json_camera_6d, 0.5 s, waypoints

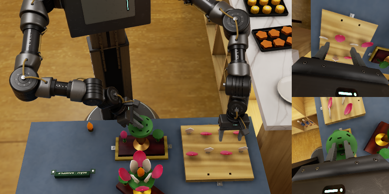R -25 107 1467, 58 50 64, 2 78 -63, 23. L 345 167 1448, 2 72 70, -100 3 0, 67. Base. Camera 1382, -2 -63 -78
{"right": {"position": [-0.025, 0.107, 1.467], "rotation": [0.812, -0.376, -0.447, 0.017, 0.780, -0.626], "gripper": 0.023}, "left": {"position": [0.345, 0.167, 1.448], "rotation": [0.022, 0.696, -0.718, -1.000, 0.029, -0.002], "gripper": 0.067}, "base": [0.000, 0.000, 0.000]}

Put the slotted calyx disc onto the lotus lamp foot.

{"right": {"position": [-0.025, 0.119, 1.481], "rotation": [0.807, -0.384, -0.448, 0.025, 0.781, -0.624], "gripper": 0.020}, "left": {"position": [0.344, 0.166, 1.448], "rotation": [0.022, 0.696, -0.718, -1.000, 0.029, -0.002], "gripper": 0.068}, "base": [0.000, 0.000, 0.000]}
